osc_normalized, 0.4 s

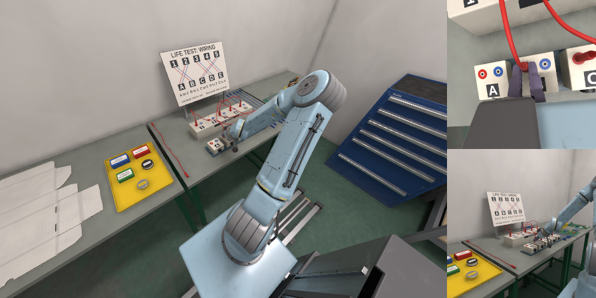R 504 -241 923, 72 0 -69, 0 -100 0, 11. Base. Camera 3 138 1498, 54 -40 -74, -60 -80 0

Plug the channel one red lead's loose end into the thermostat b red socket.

[0.001, -0.004, -0.023, 0.000, 0.000, 0.000, 1.00, 0.000, 0.000, 0.000]
